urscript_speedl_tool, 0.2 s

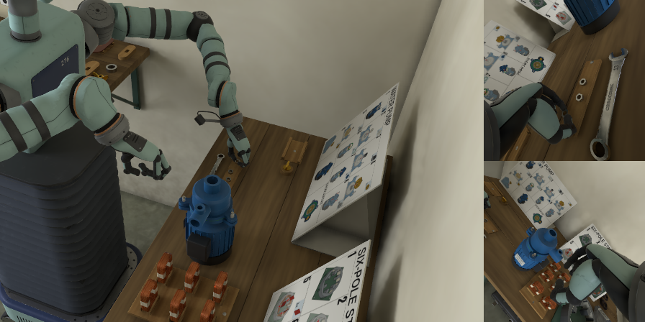R -136 672 684, -1 100 -1, 98 0 -20, 13, tips 14 21 91, 14 58 92, 6 36 62. L 59 921 1015, 1 100 1, -66 0 76, 4, tips 15 -27 90, 15 -49 91, 5 -37 54. Base. Camera 938, 5 67 74, 100 -8 0

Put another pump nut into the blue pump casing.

speedl(in_tool([0.000, 0.000, 0.000, 0.00, 0.00, 0.00]), a=5) # right
rq_move(213) # right
set_thumb([0.000, 0.000, 0.000]) # right
set_index([0.000, 0.000, 0.000]) # right
set_middle([0.000, 0.000, 0.000]) # right
speedl(in_tool([-0.003, 0.002, -0.152, 0.00, 0.00, 0.00]), a=5) # left
rq_move(254) # left
set_thumb([0.000, 0.000, 0.000]) # left
set_index([0.000, 0.000, 0.000]) # left
set_middle([0.000, 0.000, 0.000]) # left
set_base([0.000, 0.000, 0.00])
